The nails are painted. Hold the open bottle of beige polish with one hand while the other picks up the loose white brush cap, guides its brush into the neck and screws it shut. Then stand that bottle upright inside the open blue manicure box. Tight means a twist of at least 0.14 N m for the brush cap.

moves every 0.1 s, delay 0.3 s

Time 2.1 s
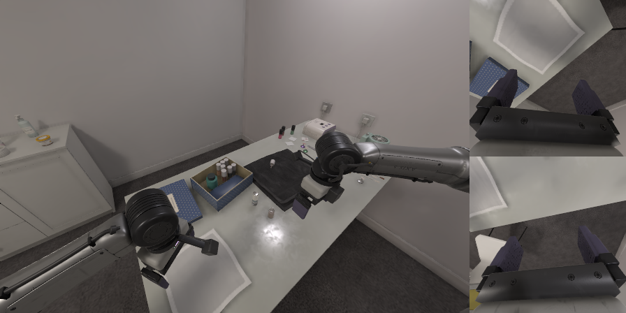C538 R551599318498600500583501556094e631557296 L462611287501600500464501407094e402576231

hold
R500498500 L500498500
R500491500e500491500 L500491500e500491500
R500483500e500483500 L500483500e500483500
R500476501e500477500 L500476501e500477500
R500473500e500475499 L500473500e500475500
R500475500e500476499 L500475500e500477500
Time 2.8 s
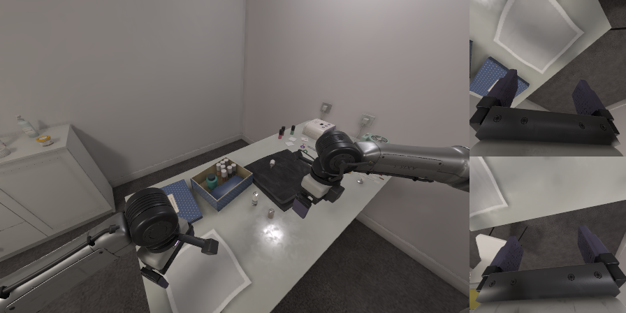C538 R551596318498600500583501556094e631554296 L462608287501600500464501407094e402573231

R500480500e500480500 L500480500e500480500
R500482500e500481501 L500482500e500481500
R500480500e500479500 L500479500e500479500
R500479500e500479500 L500479500e500479500
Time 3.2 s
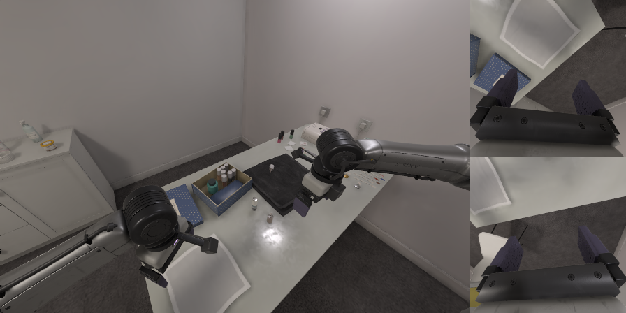C537 R550594319498600500583501555094e629552297 L460606288501600500463501407094e400572233

R500484500e500482501 L500484500e500482500
R500492500e500489501 L500492500e500489500
hold
hold
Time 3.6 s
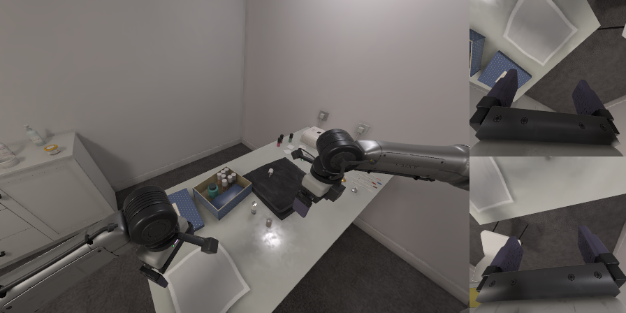C537 R555594323498600500584501555094e635552301 L465606293501600500463501407094e405571238

hold
hold
R499504502501499501466 L500501500501499498462
R499511505503499502500 L501503501501497496500
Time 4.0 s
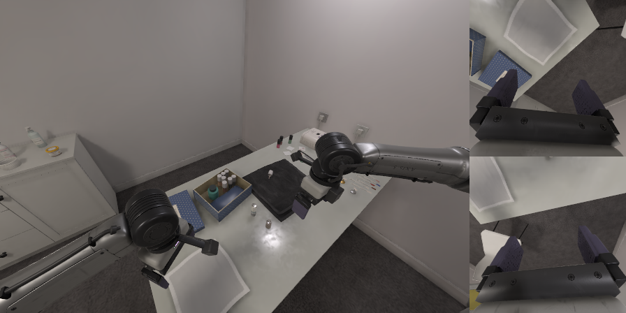C537 R556597324498600500584501555094e635554301 L466609293501600500463501407094e405574238

R497521510505498505500 L502507501502495493500
R496529514507496507500 L503509502503493490500
R495538518509495508500 L503512503504492487500
R494543521511494509500 L503513504505490485500
